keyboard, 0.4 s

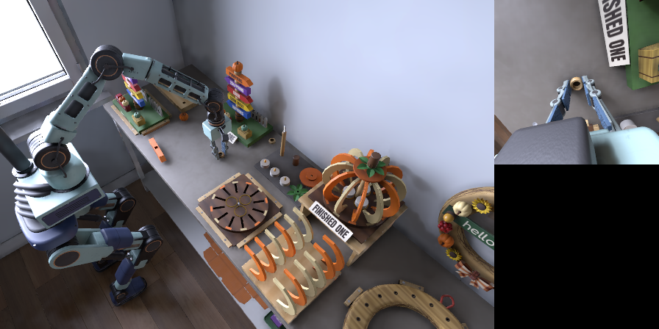R -124 1031 888, 0 100 1, 77 -1 64, 28. Base. Camera 1053, -1 78 62, 100 1 0

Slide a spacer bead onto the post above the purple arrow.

> a13 r37 w9 x12
